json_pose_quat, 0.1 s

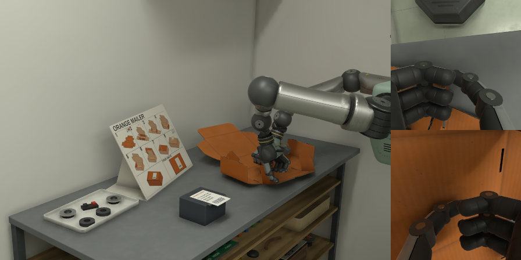R 599 71 17, 6 43 -90, 10 90 43, 0, tips 0 0 144, 23 11 108, 0 11 108, -23 11 108. L 446 192 55, -23 -19 -96, 5 98 -20, 0, tips 0 0 145, 23 -11 109, 0 -11 108, -23 -11 108. Base. Camera -543 1649 721, 67 -69 -27, -71 -70 2
{"right": {"position": [0.599, 0.071, 0.017], "rotation": [0.020, 0.056, 0.973, 0.221], "gripper": 0.000, "thumb": [0.000, 0.000, 0.144], "index": [0.023, 0.011, 0.108], "middle": [0.000, 0.011, 0.108], "ring": [-0.023, 0.011, 0.108]}, "left": {"position": [0.446, 0.192, 0.055], "rotation": [0.112, -0.036, -0.988, 0.098], "gripper": 0.000, "thumb": [0.000, 0.000, 0.145], "index": [0.023, -0.011, 0.109], "middle": [0.000, -0.011, 0.108], "ring": [-0.023, -0.011, 0.108]}, "base": [0.000, 0.000, 0.000]}

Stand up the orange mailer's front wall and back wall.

{"right": {"position": [0.598, 0.068, 0.005], "rotation": [0.016, 0.057, 0.975, 0.215], "gripper": 0.017, "thumb": [0.000, -0.024, 0.153]}, "left": {"position": [0.480, 0.190, 0.063], "rotation": [0.083, -0.034, -0.991, 0.098], "thumb": [0.000, 0.001, 0.145], "ring": [-0.023, -0.010, 0.108]}}
